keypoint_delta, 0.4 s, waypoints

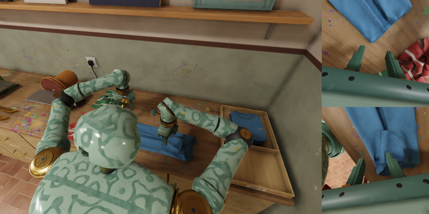R 26 625 437, 0 100 -1, 46 1 89, 46. L -207 607 634, 0 100 -6, -96 -2 -26, 46. Base. Camera 738, -1 68 73, 100 1 0

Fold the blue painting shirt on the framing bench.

R432507520529499494468499510 L500510511495501515499500478 B500500500
